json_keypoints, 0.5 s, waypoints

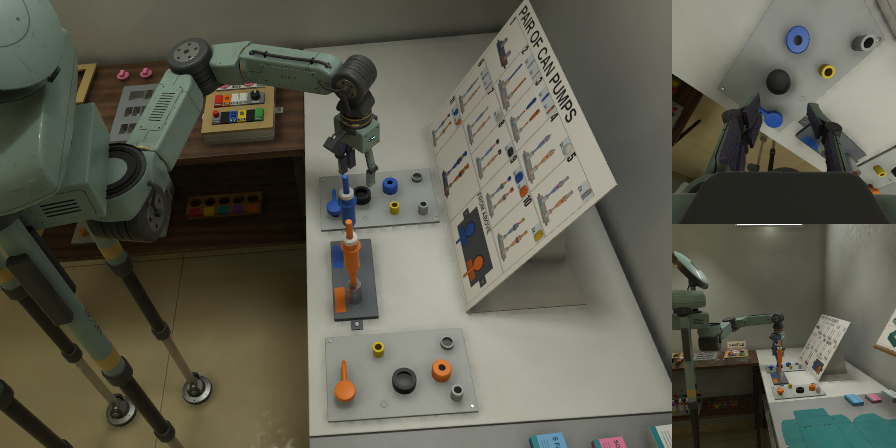R 682 124 115, -1 -1 -100, 54 -84 0, 60. Base. Camera 505 -793 1053, 8 64 -77, 98 -20 -7
{"arm": {"points": [683.1, 124.6, 235.1, 660.7, 157.4, 115.0, 703.8, 90.5, 115.1]}, "base": [0.0, 0.0, 0.000]}

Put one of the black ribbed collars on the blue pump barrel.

{"arm": {"points": [688.3, 139.4, 191.4, 667.7, 173.8, 71.5, 708.4, 105.4, 71.3]}}
